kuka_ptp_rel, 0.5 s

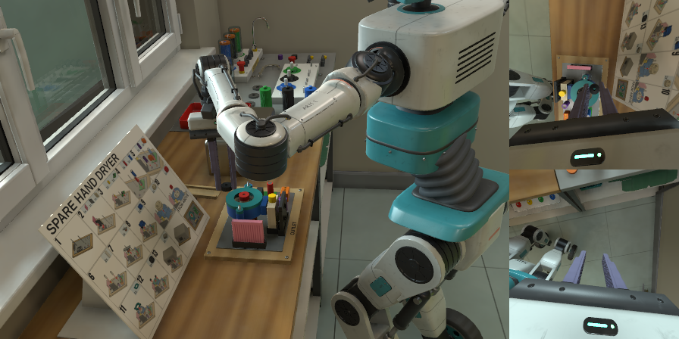R joints 85 80 -67 127 -80 105 -147, 330 -341 211, 0 0 -100, 26 -96 0, 40. L joints 123 98 -115 127 90 -106 167, 276 439 156, -9 9 -99, 69 72 0, 23. Torso joints 312. Base. Camera -515 1074 764, 64 -59 -50, -71 -70 -8

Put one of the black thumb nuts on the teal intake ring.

L: PTP_REL {A1 -2.87, A2 6.70, A3 -0.01, A4 5.42, A5 -3.45, A6 0.21, A7 1.30}
L: GRIP(15.0)
